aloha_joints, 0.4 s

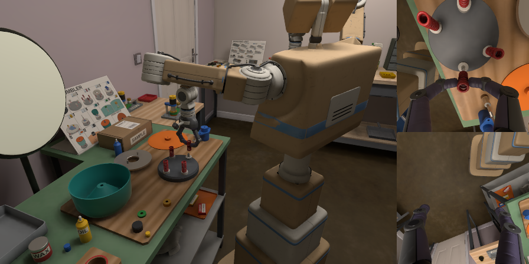R joints -23 137 37 121 -68 38 63, 317 -350 1156, 0 0 -100, 0 100 0, 126, tips 0 -74 146, 0 74 147. L joints 102 44 -116 116 -70 0 -4, 342 295 952, 0 -1 -100, 96 28 0, 15, tips 0 17 129, 0 -15 130. Torso joints 577. Base. Camera -453 829 1495, 72 -53 -45, -60 -80 -1
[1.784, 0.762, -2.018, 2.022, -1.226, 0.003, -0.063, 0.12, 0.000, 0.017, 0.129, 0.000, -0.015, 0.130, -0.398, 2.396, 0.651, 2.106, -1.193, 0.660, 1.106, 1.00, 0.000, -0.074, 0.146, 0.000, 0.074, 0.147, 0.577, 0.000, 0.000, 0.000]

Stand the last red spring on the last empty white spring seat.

[1.785, 0.774, -2.022, 2.017, -1.232, 0.005, -0.070, 0.00, 0.000, 0.013, 0.127, 0.000, -0.009, 0.127, -0.399, 2.397, 0.651, 2.106, -1.193, 0.659, 1.106, 1.00, 0.000, -0.074, 0.146, 0.000, 0.074, 0.147, 0.577, 0.000, 0.000, 0.000]
